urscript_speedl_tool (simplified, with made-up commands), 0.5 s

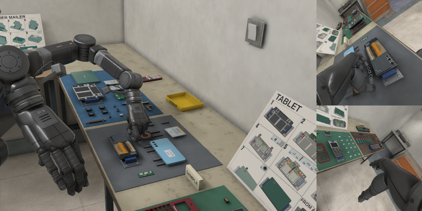R -183 394 537, 0 100 0, 82 1 -58, 96, tips 15 -12 123, 21 106 124, 4 106 125, -13 107 122, -28 104 102. L -84 635 1077, -9 100 -3, -40 -1 92, 22, tips 16 -21 107, 17 -72 108, 6 -45 63, -10 -42 56, -22 -42 51. Base. Camera 647, 1 42 91, 100 -2 0

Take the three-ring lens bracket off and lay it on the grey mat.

right: speedl(in_tool([0.000, -0.001, 0.000, 0.00, 0.00, 0.00]), a=5)
right: rq_move(0)
right: set_thumb([0.000, 0.000, 0.000])
right: set_index([0.000, 0.000, 0.000])
right: set_middle([0.000, 0.000, 0.000])
right: set_ring([0.000, 0.000, 0.000])
right: set_little([0.000, 0.000, 0.000])
left: speedl(in_tool([-0.004, 0.000, 0.024, 0.01, 0.00, 0.00]), a=5)
left: rq_move(236)
left: set_thumb([0.000, 0.000, 0.000])
left: set_index([0.000, 0.000, 0.000])
left: set_middle([0.000, 0.000, 0.000])
left: set_ring([0.000, 0.000, 0.000])
left: set_little([0.000, 0.000, 0.000])
set_base([0.000, 0.000, 0.000])
